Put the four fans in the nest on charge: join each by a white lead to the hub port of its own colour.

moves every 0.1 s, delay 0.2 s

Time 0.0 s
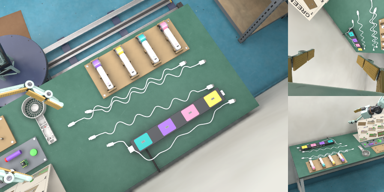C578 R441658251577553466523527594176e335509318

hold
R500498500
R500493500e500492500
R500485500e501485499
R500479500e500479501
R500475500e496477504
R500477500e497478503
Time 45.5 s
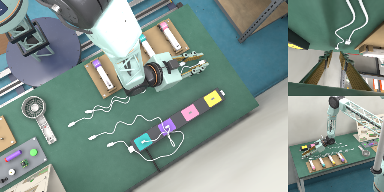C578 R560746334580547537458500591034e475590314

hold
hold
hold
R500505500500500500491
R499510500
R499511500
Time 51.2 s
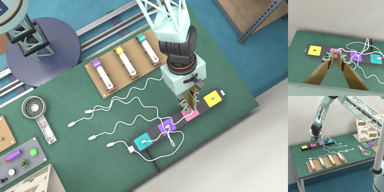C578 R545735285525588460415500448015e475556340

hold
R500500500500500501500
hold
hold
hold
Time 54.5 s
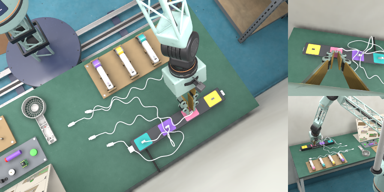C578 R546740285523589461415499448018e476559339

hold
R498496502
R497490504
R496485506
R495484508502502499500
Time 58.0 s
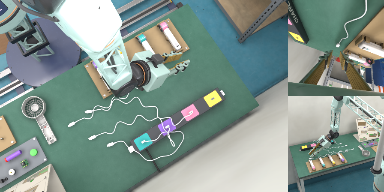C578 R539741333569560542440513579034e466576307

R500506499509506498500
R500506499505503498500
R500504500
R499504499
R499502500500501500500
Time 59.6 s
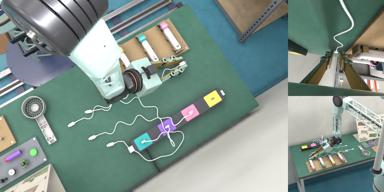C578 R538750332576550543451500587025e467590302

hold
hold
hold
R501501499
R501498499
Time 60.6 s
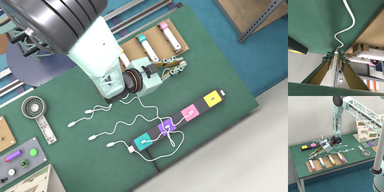C578 R539747332574552542448505586015e466584304

R502474500483490503500
R503472500484490503500
R503472499484491502500
R504472499484491502500
R505473497483490502500
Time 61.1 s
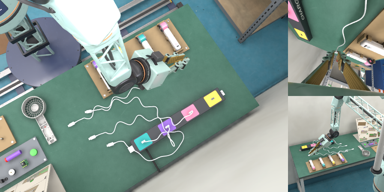C578 R540734332566565537435526571015e464560316

R507475494483490502500
R510480489483491501500
R512484485483492501500
R514489482483492502500
R515492481483492502500
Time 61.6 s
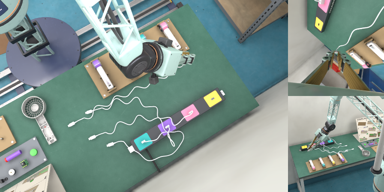C578 R543721329559577526423544546015e460543327

R515496480483492502500
R515497480482492502500
R516498481482492503500
R516498480483493503500
R516498480483493503500
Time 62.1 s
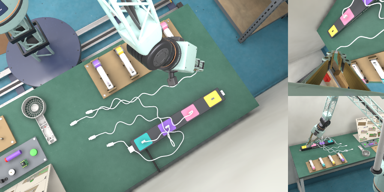C578 R551717318553584510415551517015e462540334

R516499480483493504500
R517499480483493505500
R517499480483493505500
R518499480484493505500
R519499479484493505500
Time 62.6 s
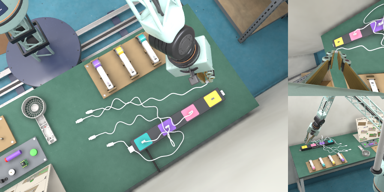C578 R559717307546589492411545489015e466541340

R517507483485493506500
R517512487485493508500
R517518491485493509500
R501529502486492512500
R509521501485491509500
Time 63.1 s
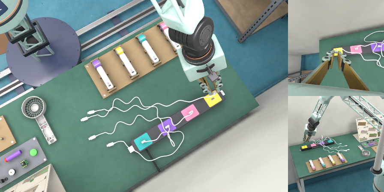C578 R566721299537589474410527465015e474550346

R505521503487493509500
R504516503490494508500
R501514502493496506500
R501511501496498503500
R500509501
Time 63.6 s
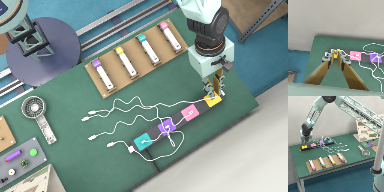C578 R569732300527587459414502449015e482562354

R500507500
R500504500500499499500
hold
hold
hold
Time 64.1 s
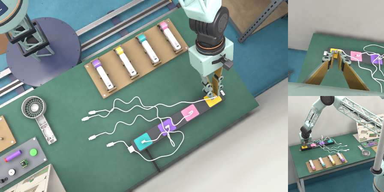C578 R569736300526587457415500447015e484564354

hold
hold
hold
R500503501
R499505501
R500505500
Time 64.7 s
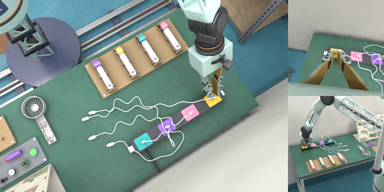C578 R569736300526587458415500447015e484564354

R500503500
R500502499
R500502499
R500503499
R500503500
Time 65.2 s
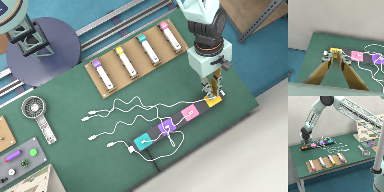C578 R569738300527587457415500447015e484566354

R500505500
R500508500
R500512500
R500514500
R500511500
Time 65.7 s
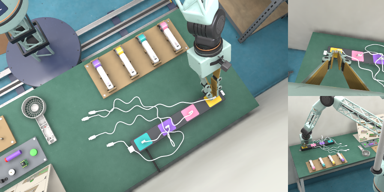C578 R569740300527586457415500447015e485568354

hold
R499505500502500502500
R499500500
R499499500
R499498500
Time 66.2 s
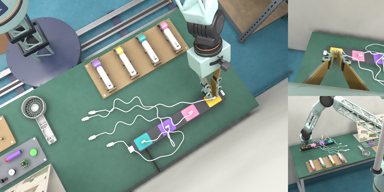C578 R569740300526586457415500447015e485568354

hold
hold
hold
hold
hold
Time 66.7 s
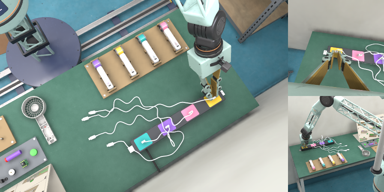C578 R569740300527587457415500447015e485568354

hold
hold
R500500500500500500515
hold
hold
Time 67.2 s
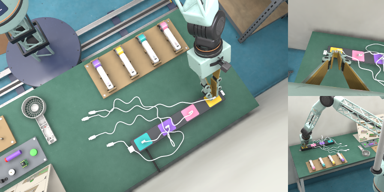C578 R569740300527587458415500447016e485568354

hold
R499499501
R498495503
R496489505
R492481509500499501500
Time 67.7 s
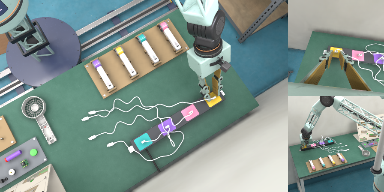C578 R568739300527587458415500447030e485567354

R487475511501497501500
R477473509502494501500
R465475504504491502500
R457483499506489502500
R452490493508489503489
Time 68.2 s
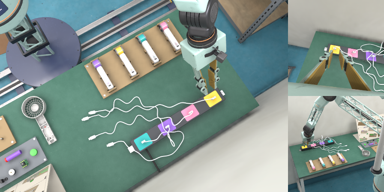C578 R559726305530588462420501440030e477550354

R450496490509490504500
R451498488510491504500
R450500489510491504500
R450502489509491504500
R456504492508493504500
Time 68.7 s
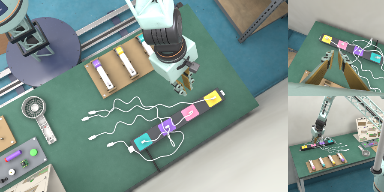C578 R535722299531593481433507426019e462537338

R465504494507495504500
R470505496506496504500
R469503494505496504500
R462501491506494505500
R456500489508492506500
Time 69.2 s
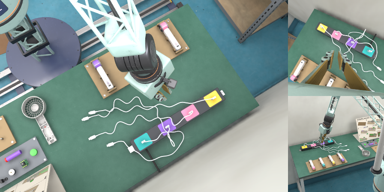C578 R516722295527596494441512420019e452533326

R454500488508492507500
R454499488507492508500
R455499487506491509500
R456499487506490511500
R457499487505490512500
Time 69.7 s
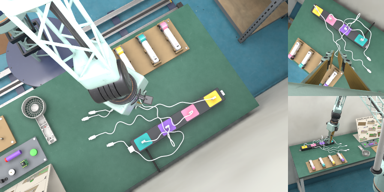C578 R492721289516598510452516414019e441531313

R457499488504489513500
R458499488502489514500
R459500488501489515500
R461500489501488515500
R463501489500488516500
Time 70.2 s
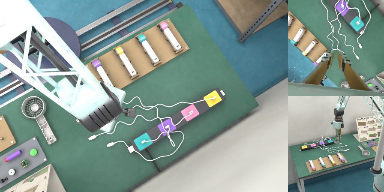C578 R468721282492598517467514407019e436533305

R465503490499488517500
R468505491498488517500
R472508492498488517500
R475512494498488517500
R481518495497488516500
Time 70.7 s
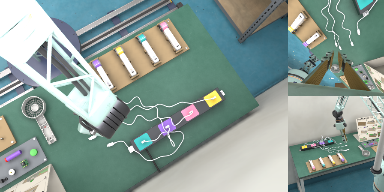C578 R449722277462592513485508401019e441540303

R487522496497487516500
R494526499497486515500
R499527500497486514500
R501524501496486514500
R503523501495485513500
